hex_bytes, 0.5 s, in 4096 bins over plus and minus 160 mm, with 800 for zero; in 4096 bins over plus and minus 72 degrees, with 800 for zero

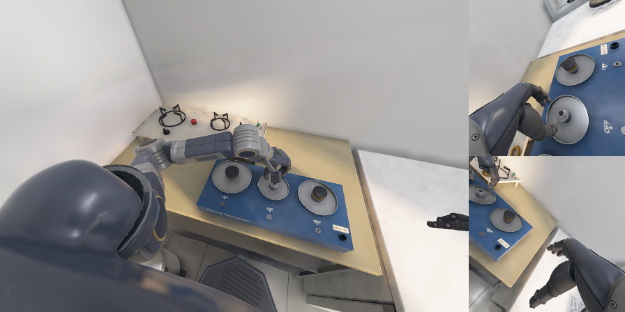R 466 385 54, 0 100 0, 14 0 99, 96, tips 15 -12 123, 21 106 124, 4 106 125, -13 107 122, -28 104 102. L 145 477 311, 3 100 2, -91 3 -41, 45, tips 14 -17 125, 24 -77 125, 6 -78 126, -10 -40 62, -21 -40 57. Base. Head 28 50. Camera 610, 0 77 64, 100 0 0

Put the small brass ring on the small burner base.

8048027FF8008008000008008008008008008008008008008008008008008008002A08837468008008008478008008008008008008008008008017FF834801807810800800800800800
